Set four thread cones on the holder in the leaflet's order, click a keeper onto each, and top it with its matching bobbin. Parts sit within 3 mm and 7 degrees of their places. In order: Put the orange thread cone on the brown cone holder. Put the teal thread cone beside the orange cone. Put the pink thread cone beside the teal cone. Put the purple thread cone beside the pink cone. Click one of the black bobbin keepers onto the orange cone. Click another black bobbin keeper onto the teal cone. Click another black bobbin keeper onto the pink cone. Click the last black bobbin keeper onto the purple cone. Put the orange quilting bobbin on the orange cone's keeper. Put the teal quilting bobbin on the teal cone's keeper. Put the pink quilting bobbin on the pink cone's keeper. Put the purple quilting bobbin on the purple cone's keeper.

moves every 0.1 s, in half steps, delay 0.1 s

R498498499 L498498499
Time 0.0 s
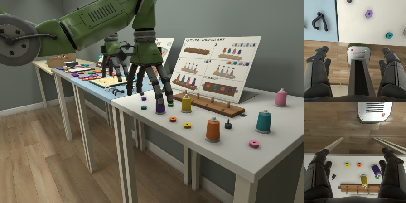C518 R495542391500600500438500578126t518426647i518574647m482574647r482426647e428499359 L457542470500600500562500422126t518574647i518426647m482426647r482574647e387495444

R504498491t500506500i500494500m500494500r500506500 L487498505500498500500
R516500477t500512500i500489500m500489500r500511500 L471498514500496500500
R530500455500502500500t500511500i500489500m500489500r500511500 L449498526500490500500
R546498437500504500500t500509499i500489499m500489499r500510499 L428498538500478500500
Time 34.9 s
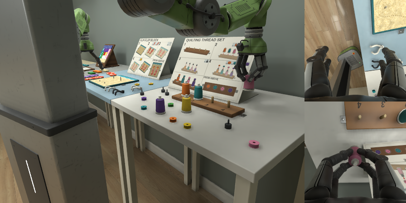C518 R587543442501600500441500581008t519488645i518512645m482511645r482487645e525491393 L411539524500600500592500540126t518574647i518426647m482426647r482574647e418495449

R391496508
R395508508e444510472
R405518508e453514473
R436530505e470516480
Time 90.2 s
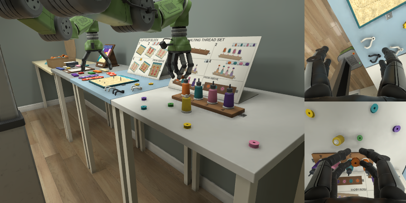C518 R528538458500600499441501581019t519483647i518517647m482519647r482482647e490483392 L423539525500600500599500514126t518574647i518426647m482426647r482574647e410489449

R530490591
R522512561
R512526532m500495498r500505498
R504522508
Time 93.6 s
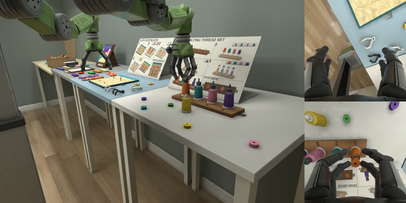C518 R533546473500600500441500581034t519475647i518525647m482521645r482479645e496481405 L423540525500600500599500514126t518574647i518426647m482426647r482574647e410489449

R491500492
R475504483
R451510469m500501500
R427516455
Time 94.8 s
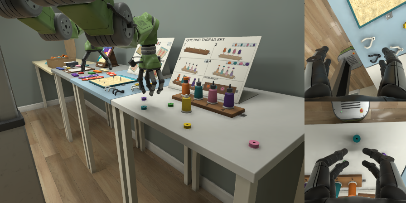C518 R492556449500600501441500581035t519475647i518526647m482526647r482475647e473494372 L423540525500600500599500514126t518574647i518426647m482426647r482574647e410489449

R458510474
hold
R495500497
hold
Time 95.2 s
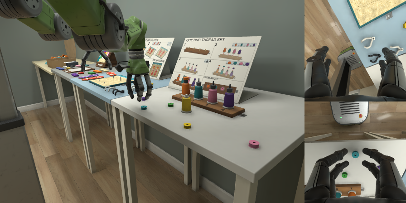C518 R485558445500600501441499581035t519475647i518526647m482526647r482475647e471495368 L423539524500600500599500514126t518574647i518426647m482426647r482574647e410489449

hold
hold
hold
hold
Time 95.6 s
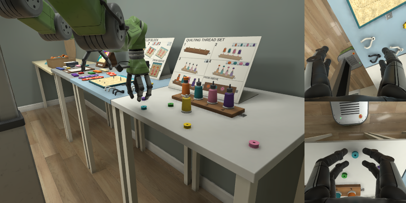C518 R485558445500600500441499581035t519475647i518526647m482526647r482475647e471495368 L423539525500600500599500514126t518574647i518426647m482426647r482574647e410489449

R499498497
hold
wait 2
R499514497
R499528497498500499500
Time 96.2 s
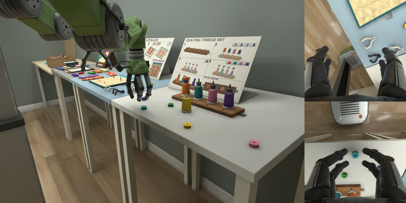C518 R485558445500600501441499581035t519475647i518526647m482526647r482475647e471495368 L423540525500600500599500514126t518574647i518426647m482426647r482574647e410489449

R499540497
R499544497
R501540496
R499530497
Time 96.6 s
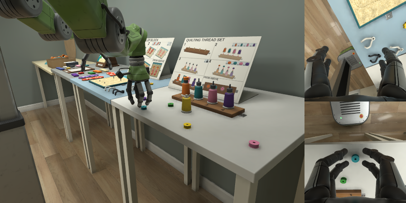C518 R485567444500600499441501581035t519475647i518526647m482526647r482475647e471498369 L423539525500600500599500514126t518574647i518426647m482426647r482574647e410489449

R499516497
hold
hold
Rt500503500i500497500m500497500r500503500
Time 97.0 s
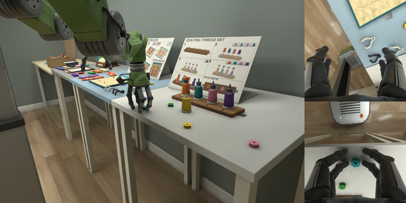C518 R485570444500600500441500581035t519475647i518526647m482526647r482475647e471498369 L423539525500600500599500514126t518574647i518426647m482426647r482574647e410489449

Rt500505500i500494500m500495500r500505500
Rt500505500m500495500r500505500
Rt500505500i500494500m500495500r500505500
Rt500501500i500498500m500499500r500501500
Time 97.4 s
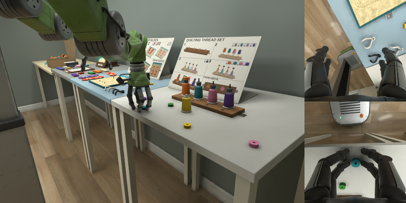C518 R485570444500600500441500581024t519480647i518520647m482520647r482480647e471498369 L423540525500600500599500514126t518574647i518426647m482426647r482574647e410489449

Rt500507498i500490497m500491497r500510497
R501496498t500514495i500480492m500480492r500521492
R503480499t500520491i500471486m500471486r500530486
R509460501t500513494i500480490m500473488r500526488
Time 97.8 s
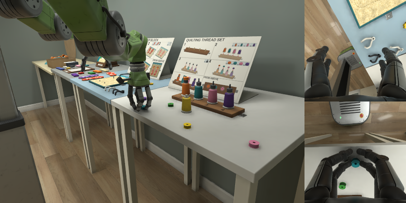C518 R485568445500600500441500581000t519492643i518504641m482518646r482484646e471498369 L423539525500600500599500514126t518574647i518426647m482426647r482574647e410489449

R533442505t500490504i500513505m500499501r500499501
R558432511i500514506
R576432513m500499501
R585436517500498500500
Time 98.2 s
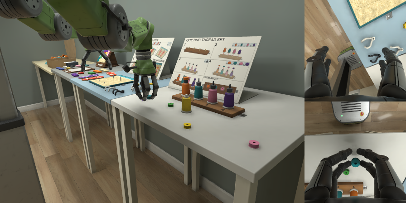C518 R495555447500600500441500581016t519483646i518515646m482519647r482481647e474494373 L423539525500600500599500514126t518574647i518426647m482426647r482574647e410489449

R590444517m500497500
R593446520
R596452519r500502500
R597454520m500496499r500503499
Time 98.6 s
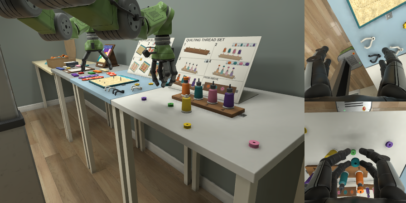C518 R515544451499600500440500580019t519483647i518517647m482518648r482481647e482488382 L423539525500600500599500514126t518574647i518426647m482426647r482574647e410489449

R599460519
R599464519m500496498
R596478519r500504499
R587492518
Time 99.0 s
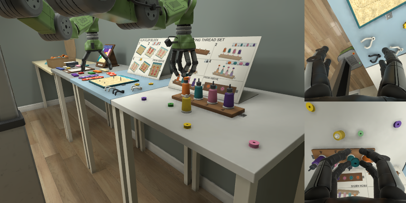C518 R536537456499600499440500580019t519483647i518517647m482518647r482481647e493482392 L423539525500600500599500514126t518574647i518426647m482426647r482574647e410489449

R558512511
R529524503r500505499e518514510 Le502498501
R508520498
Rr500505498
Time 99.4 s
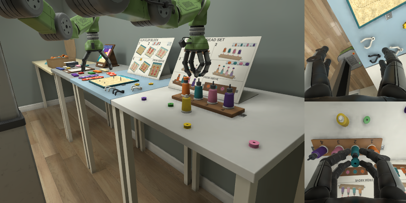C518 R544541457499600499440500580019t519483647i518517647m482518647r482481647e499483396 L423540525500600500599500514126t518574647i518426647m482426647r482574647e410489449

Rm500496498r500505498
Rm500495498r500506498
hold
hold
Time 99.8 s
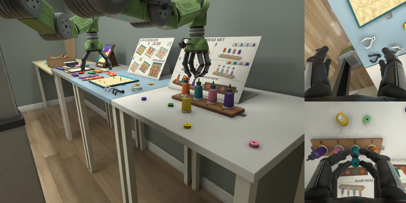C518 R544541457500600500440500580019t519483647i518517647m482518646r482482647e498483395 L423539525500600500599500514126t518574647i518426647m482426647r482574647e410489449

hold
R501504496m500494499
R501510496r500506498
R501512496
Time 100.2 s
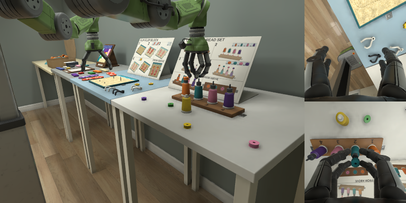C518 R544542457500600500440500580019t519483647i518517647m482518647r482482647e498484395 L423539525500600500599500514126t518574647i518426647m482426647r482574647e410489449

R499508497
R498510499m500493498
R498512499r500507498
R499516497
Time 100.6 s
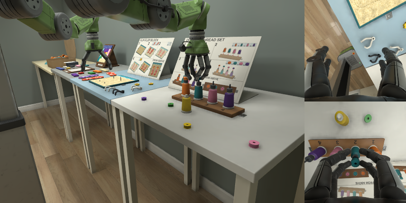C518 R544545457500600500440500580019t519483647i518517647m482518647r482482647e498485395 L423539525500600500599500514126t518574647i518426647m482426647r482574647e410489449

R499516497
R499510497
R499502497m500493497
Rm500493497
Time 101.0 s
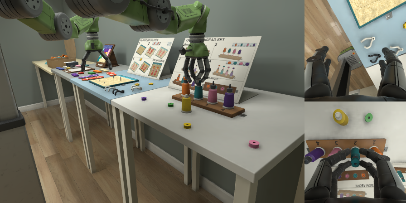C518 R544547457500600500440500580019t519483647i518517647m482518647r482482647e498485395 L423539525500600500599500514126t518574647i518426647m482426647r482574647e410489449

hold
Rm500492498
Rr500508498
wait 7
Rm500491498
Rr500509497
hold
Rm500491497
hold
hold
hold
hold
hold
hold
Rr500510497
hold
hold
hold
hold
hold
Rm500491496
hold
hold
Rm500490497
Rt500495500i500505500m500496498r500505497
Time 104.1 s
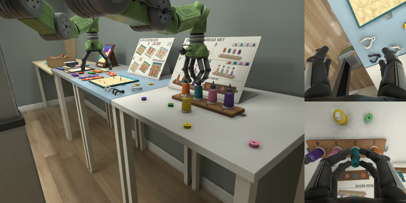C518 R544547457500600500440500580019t519483647i518517647m482518646r482482647e498486395 L423539525500600500599500514126t518574647i518426647m482426647r482574647e410489449

R499498497t500492500i500509500m500501498r500500497
Rm500502498r500499498
Rm500502499r500497499
Rm500503500r500497500
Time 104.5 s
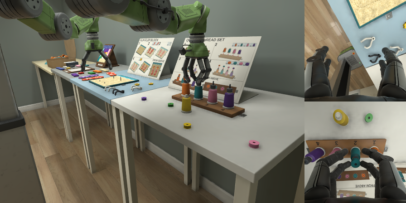C518 R544547457500600500440500580034t519475647i518525647m482520645r482481645e498486395 L423539525500600500599500514126t518574647i518426647m482426647r482574647e410489449

R499496497m500504501r500495501
R499488494m500505502r500495502
R501474488
R504464469
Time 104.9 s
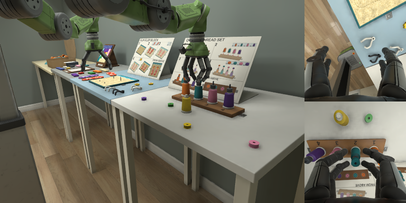C518 R545544457500600500440500580035t519475647i518526647m482525646r482476646e498485395 L423539525500600500599500514126t518574647i518426647m482426647r482574647e410489449

R510464439
R515474411
R518488396
R519502390
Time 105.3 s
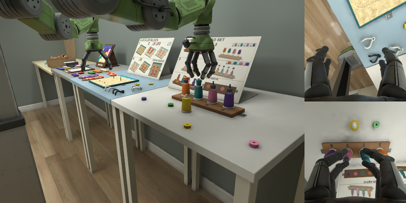C518 R547539441500600500440500580035t519475647i518526647m482525647r482475647e495486384 L423539525500600500599500514126t518574647i518426647m482426647r482574647e410489449

R519512390
R518518391
R519520394500502500500
R519522394
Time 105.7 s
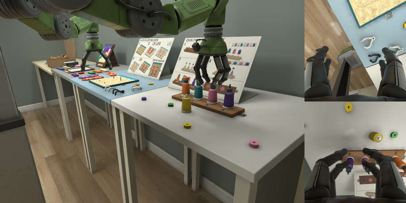C518 R551542418500600501441499581035t519475647i518526647m482525647r482475647e490490372 L423539524500600500599500514126t518574647i518426647m482426647r482574647e410489449

R517526393
R517528393
R517530393
R518530396
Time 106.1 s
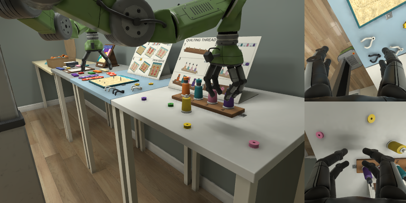C518 R555548396500600501441499581035t519475647i518526647m482525647r482475647e486494364 L423539524500600500599500514126t518574647i518426647m482426647r482574647e410489449

R518530396e490526476 Le500498500
R516532398
R515532399
R516528409
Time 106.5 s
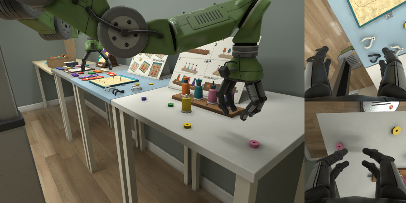C518 R559555375500600501441499581035t519475647i518526647m482525647r482475647e484499359 L423539524500600500599500514126t518574647i518426647m482426647r482574647e410489449

R512522429
R508514452
R503506478
hold
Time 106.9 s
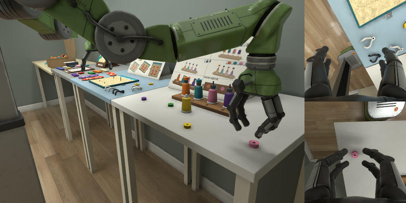C518 R561558364500600501441499581035t519475647i518526647m482525647r482475647e484500357 L423539524500600500599500514126t518574647i518426647m482426647r482574647e410489449

hold
hold
hold
R498500499
R497500501
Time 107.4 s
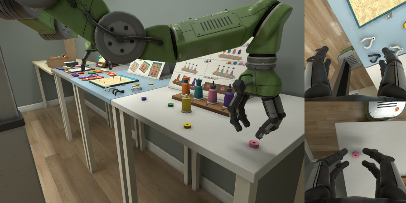C518 R561558364500600501441500581035t519475647i518526647m482525647r482475647e484501357 L423539524500600500599500514126t518574647i518426647m482426647r482574647e410489449

hold
hold
hold
R498512499e502492501 Le500490500
R499528497e502498501 Le500488500
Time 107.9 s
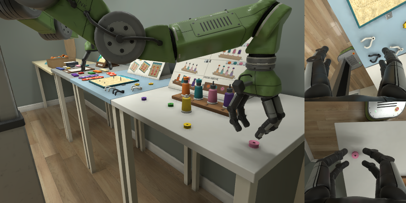C518 R561559365500600500441500581035t519475647i518526647m482525647r482475647e484500357 L423539524500600500599500514126t518574647i518426647m482426647r482574647e410488449

R499540497
R499542497
R498536499
R498528499
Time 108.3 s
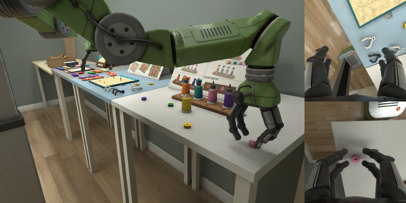C518 R561567364500600500441499581035t519475647i518526647m482525647r482475647e484502357 L423539524500600500599500514126t518574647i518426647m482426647r482574647e410487449

R498514499498498499500
hold
R498500499500500500500
hold
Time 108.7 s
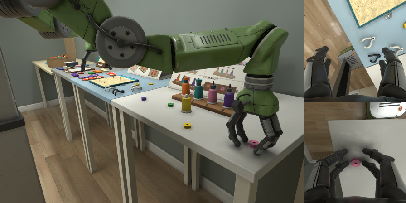C518 R561570364500600500440500580035t519475647i518526647m482525647r482475647e484503357 L423539524500600500599500514126t518574647i518426647m482426647r482574647e410487449

hold
Rt500503500i500497500m500497500r500503500
Rt500505500i500495500m500495500r500505500
Rt500505500i500495500m500495500
Rt500505500i500495500m500495500r500505500
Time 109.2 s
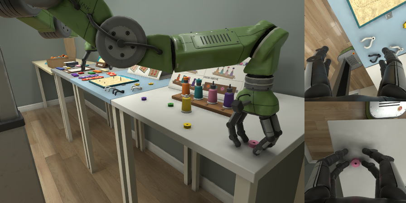C518 R561570364500600500441500580029t519478647i518523647m482522647r482478647e484503357 L423539524500600500599500514126t518574647i518426647m482426647r482574647e410487449

Rt500502500i500498500m500498500r500501500
Rt500506498i500491497m500491497r500509497
Rt500513495i500480492m500480492r500520492
R498498499t500520491i500471486m500471486r500530486
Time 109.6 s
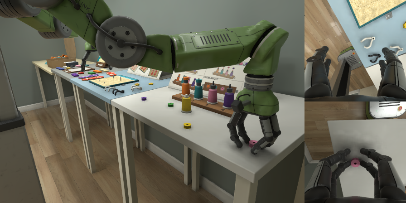C518 R561570364500600500441500580016t519484646i518516645m482518646r482482646e484503357 L423539524500600500599500514126t518574647i518426647m482426647r482574647e410487449

R499494502i500478489m500472486
R499480504t500490504i500513506m500500501r500500501
R498462513
R496444538m500500501r500500501
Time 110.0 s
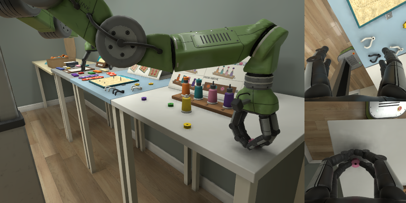C518 R561567365500600500441500581003t519489644i518508643m482518646r482482647e484501358 L423539524500600500599500514126t518574647i518426647m482426647r482574647e410487449

R493436568
R492438586m500498500
R492442596m500497500
R492448601r500502499
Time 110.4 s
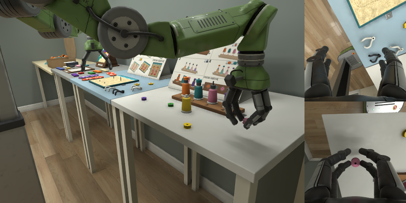C518 R560555380500600500441501581018t519483646i518517646m482519647r482481647e486496361 L423539524500600500599500514126t518574647i518426647m482426647r482574647e410487449

R491452603m500497499r500503499
R491456603m500497499
R491460603
R491462605m500496498
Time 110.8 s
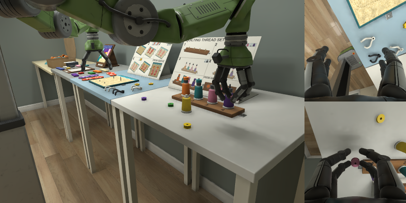C518 R558545402500600499441501581018t519483646i518517646m482518647r482481647e491491368 L423539524500600500599500514126t518574647i518426647m482426647r482574647e410487449

R491464605r500504499
R490470607
R490476607
R492484604r500505499
